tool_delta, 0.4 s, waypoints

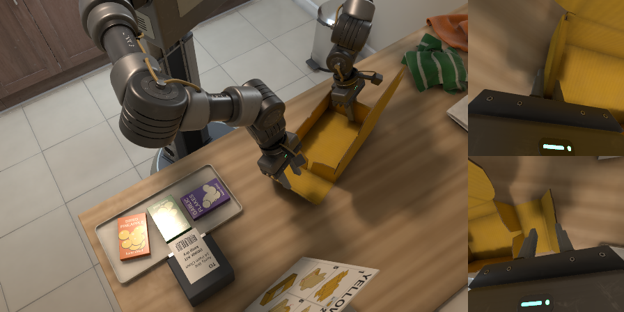R 108 878 508, 35 93 -14, -61 11 -78, 36. L 319 945 764, 29 93 -21, -60 1 -80, 9. Base. Camera 1825, -4 83 55, 100 5 0

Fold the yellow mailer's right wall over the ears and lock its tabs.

R507552486497500498499 L498499508500501499498 B500500500
